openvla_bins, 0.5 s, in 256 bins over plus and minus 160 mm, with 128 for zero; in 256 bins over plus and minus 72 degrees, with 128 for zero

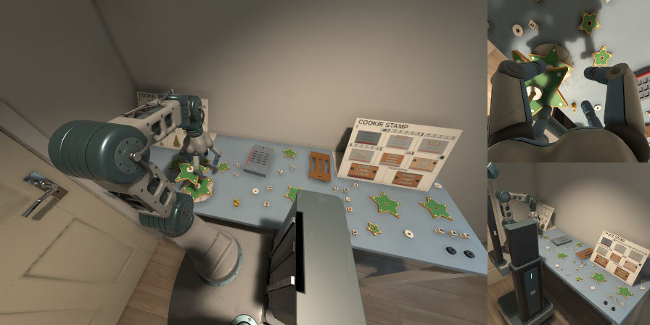R -174 -5 703, 0 64 77, 100 3 -3, 95, tips 0 -64 157, 49 0 157, 0 49 157, -65 0 157. Base. Head -78 50. Camera 703, 0 -64 -77

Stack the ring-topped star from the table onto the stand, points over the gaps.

128 176 185 128 128 128 126 128 128 128 128 128 128 128 128 128 128 128 128 128 128 128 128 128
